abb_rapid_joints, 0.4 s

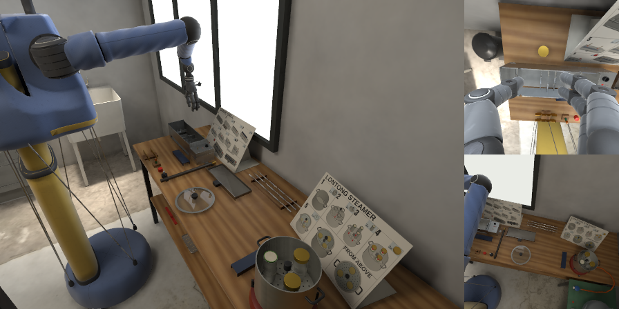R joints 98 7 -116 84 -67 10 -98, 805 88 267, 0 0 -100, -8 -100 0, 67, tips 0 -45 176, 15 44 178, -15 44 178. Torso joints 899. Base. Camera -16 -1480 916, 51 69 -51, 80 -60 -1
MoveAbsJ [98.2,7.3,-115.5,84.0,-66.6,10.4,-98.5], vmax, fine, tool0;
g_MoveTo 66.8;
Set_thumb [0.0,-45.4,176.5];
Set_index [15.2,43.9,178.1];
Set_middle [-15.2,43.8,178.3];
Set_torso [899.5];
Set_base [0.0,0.0,0.0];

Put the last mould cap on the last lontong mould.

MoveAbsJ [97.9,6.8,-115.5,83.2,-66.4,10.5,-98.6], vmax, fine, tool0;
g_MoveTo 67.2;
Set_thumb [0.0,-45.6,176.5];
Set_index [15.2,44.2,178.2];
Set_middle [-15.2,44.1,178.3];
